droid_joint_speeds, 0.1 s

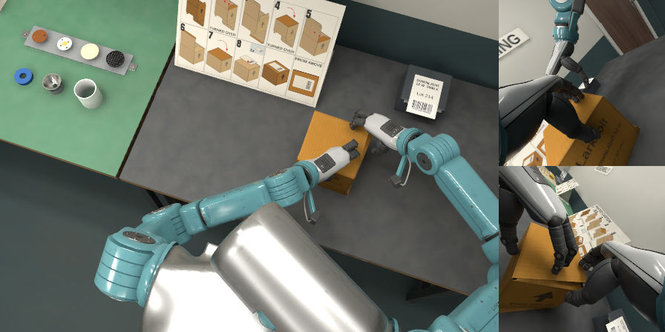R joints 66 41 -75 94 77 -39 -10, 530 -93 970, 11 18 -98, 54 82 21, 62, tips 15 9 124, 21 85 125, 4 85 125. L joints 24 10 -51 112 -4 -60 28, 450 -56 952, 35 -22 -91, -77 49 -41, 70, tips 15 -4 125, 21 -89 125, 4 -90 125. Torso joints 369. Base. Camera 10 18 2102, 30 11 -95, 33 -94 0

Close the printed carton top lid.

[-0.14, -0.14, 0.15, -0.50, 0.52, 0.17, -0.55, 0.36, 0.000, 0.000, 0.000, 0.000, 0.000, 0.000, 0.000, 0.000, 0.000, 0.00, 0.00, 0.00, 0.01, -0.01, -0.01, 0.00, 0.29, 0.000, 0.000, 0.000, 0.000, 0.000, 0.000, 0.000, 0.000, 0.000, 0.000, 0.000, 0.000, 0.00]
